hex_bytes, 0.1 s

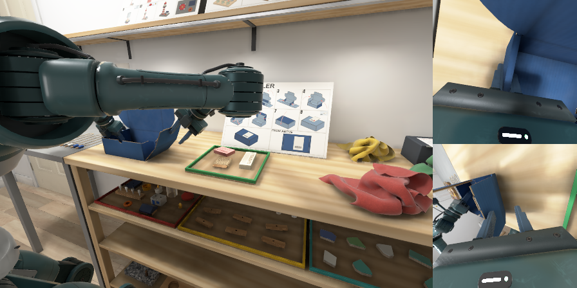R -154 229 744, -64 72 28, 66 69 -29, 42. L -438 300 896, 19 88 44, 91 1 -41, 9. Base. Camera 321, -1 34 94, 100 3 0

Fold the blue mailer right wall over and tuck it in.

7FD7C386182E7FD80A7EA800800800800800800FFF800800800
